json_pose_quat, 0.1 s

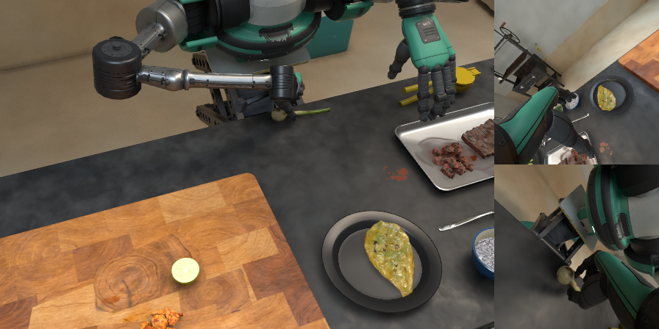R 314 -27 19, 4 39 -92, -99 13 1, 12, tips 16 27 123, 16 65 124, 6 43 73, -10 41 65, -21 40 58. L 606 55 288, 0 0 -100, -100 0 0, 96, tips 15 12 123, 21 -106 124, 4 -106 125, -13 -107 122, -28 -104 102. Camera 1216 -484 935, -63 24 -74, 34 94 1
{"right": {"position": [0.314, -0.027, 0.019], "rotation": [0.150, -0.644, 0.738, 0.137], "gripper": 0.012, "thumb": [0.016, 0.027, 0.123], "index": [0.016, 0.065, 0.124], "middle": [0.006, 0.043, 0.073], "ring": [-0.010, 0.041, 0.065], "little": [-0.021, 0.040, 0.058]}, "left": {"position": [0.606, 0.055, 0.288], "rotation": [0.000, 0.707, -0.707, 0.000], "gripper": 0.096, "thumb": [0.015, 0.012, 0.123], "index": [0.021, -0.106, 0.124], "middle": [0.004, -0.106, 0.125], "ring": [-0.013, -0.107, 0.122], "little": [-0.028, -0.104, 0.102]}}

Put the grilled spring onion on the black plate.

{"right": {"gripper": 0.019, "thumb": [0.015, 0.022, 0.124], "index": [0.015, 0.071, 0.125], "middle": [0.006, 0.043, 0.074], "ring": [-0.010, 0.041, 0.066], "little": [-0.021, 0.039, 0.060]}, "left": {"position": [0.606, 0.056, 0.288]}}
